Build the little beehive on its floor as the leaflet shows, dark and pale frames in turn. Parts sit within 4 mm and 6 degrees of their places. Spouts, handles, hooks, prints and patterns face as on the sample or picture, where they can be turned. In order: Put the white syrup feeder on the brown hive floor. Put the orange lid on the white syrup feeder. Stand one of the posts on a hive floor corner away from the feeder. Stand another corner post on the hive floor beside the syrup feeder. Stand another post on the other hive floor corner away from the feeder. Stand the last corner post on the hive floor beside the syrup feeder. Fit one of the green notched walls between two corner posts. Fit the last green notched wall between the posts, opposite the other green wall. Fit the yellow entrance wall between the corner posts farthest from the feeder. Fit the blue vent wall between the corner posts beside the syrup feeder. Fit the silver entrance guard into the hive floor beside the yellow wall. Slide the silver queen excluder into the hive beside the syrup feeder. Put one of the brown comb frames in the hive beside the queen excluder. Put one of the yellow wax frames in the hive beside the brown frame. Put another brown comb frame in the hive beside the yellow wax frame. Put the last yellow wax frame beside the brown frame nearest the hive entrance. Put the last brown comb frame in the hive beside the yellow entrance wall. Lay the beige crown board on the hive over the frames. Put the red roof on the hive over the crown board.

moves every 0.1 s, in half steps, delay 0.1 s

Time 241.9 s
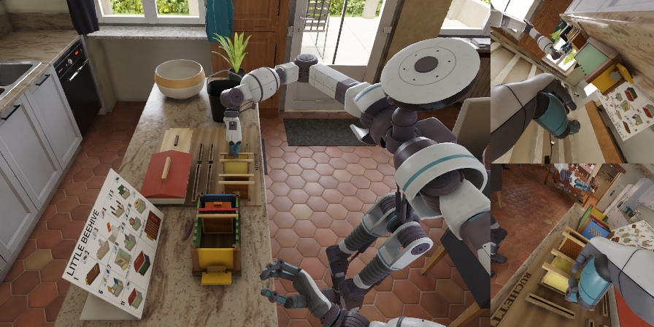C542 R489728532500600500497500400002t525542633i527574636m509554593e575666625 L516704362403475499499507400026t521465653i529419654m506419655e659661294

Rt499502500i500495500
Rt500503500i500495500
Rt500499500i500499500
Rt501502499i501498498m500500499
Rt501504498i501496497m500500496
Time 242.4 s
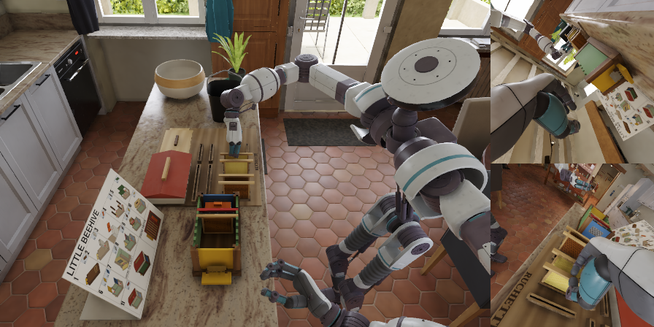C542 R490729532500600500497500400000t524543634i527570636m509554593e575667625 L516704362403475499499507400026t521465653i529419654m506419655e659661294

Rt501506497i501495497
R500496500m500500496
R500486500t501506497i501494497m500500496
R499470499m500500496
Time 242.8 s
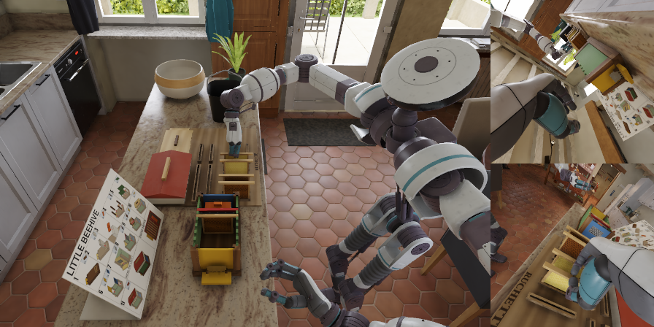C542 R489728532500600500497500400000t524543633i527570636m509555588e575666625 L516704362403475499499507400026t521465653i529419654m506419655e659661294

R499456499m500500496
R500438494e497480500
R499420490m500500496
R498408480
